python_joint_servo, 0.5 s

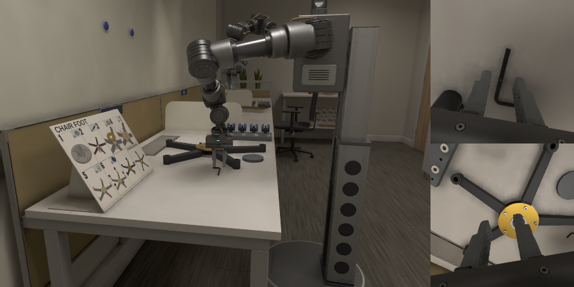R joints 122 40 -118 123 -72 16 117, 450 -280 332, 0 0 -100, -79 61 0, 30. L joints 82 17 -126 105 -54 -17 93, 417 156 39, 0 0 -100, 99 13 0, 30. Torso joints 794. Base. Camera 142 1365 429, 23 -94 -24, -97 -24 0
right.servo_j([2.121, 0.700, -2.062, 2.147, -1.248, 0.280, 2.048])
right.gripper.move(0.030)
left.servo_j([1.434, 0.294, -2.204, 1.840, -0.943, -0.297, 1.628])
left.gripper.move(0.030)
torso.move(0.794)
base.move(0.000, 0.000, 0.000)

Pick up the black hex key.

right.servo_j([2.120, 0.699, -2.061, 2.147, -1.248, 0.279, 2.049])
left.servo_j([1.364, 0.306, -2.173, 1.779, -0.949, -0.326, 1.565])
